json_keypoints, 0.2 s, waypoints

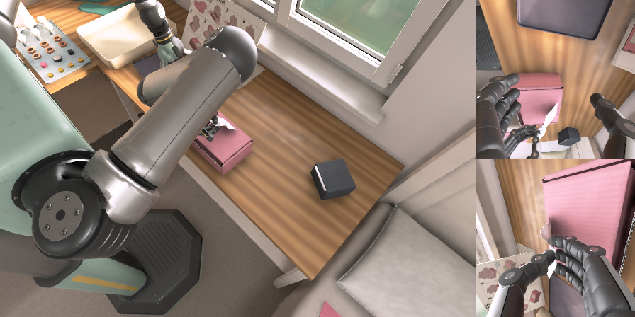R 490 -10 938, 64 0 -76, -76 -1 -64, 0, tips 0 -9 144, 23 1 145, 0 5 147, -23 3 145. L 537 203 983, 13 -27 -95, 99 0 14, 100, tips 0 59 145, 23 -57 146, 0 -58 146, -23 -58 146. Base. Camera 148 -462 1696, 36 33 -87, 72 -69 3
{"right": {"points": [412.6, -10.4, 1030.0, 497.6, -10.2, 944.7, 482.3, -10.5, 931.8], "thumb": [0.0, -8.8, 144.0], "index": [23.0, 1.3, 145.1], "middle": [0.0, 4.8, 147.0], "ring": [-23.0, 2.7, 144.9]}, "left": {"points": [521.3, 234.8, 1097.3, 596.6, 202.8, 991.0, 477.9, 202.9, 974.4], "thumb": [0.0, 59.1, 144.7], "index": [23.0, -57.3, 146.3], "middle": [0.0, -58.5, 146.4], "ring": [-23.0, -58.4, 146.4]}, "base": [0.0, 0.0, 0.000]}

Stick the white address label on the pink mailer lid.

{"right": {"points": [412.1, -10.5, 1027.2, 497.1, -10.3, 941.9, 481.8, -10.5, 929.0], "thumb": [0.0, -4.7, 142.6], "index": [23.0, 1.1, 145.1], "middle": [0.0, -4.1, 143.0], "ring": [-23.0, 2.8, 144.9]}, "left": {"points": [525.7, 223.5, 1095.3, 601.1, 193.6, 988.5, 482.4, 193.5, 971.9], "thumb": [0.0, 59.5, 144.7], "index": [23.0, -57.6, 146.2], "middle": [0.0, -58.1, 146.1], "ring": [-23.0, -58.1, 146.1]}}
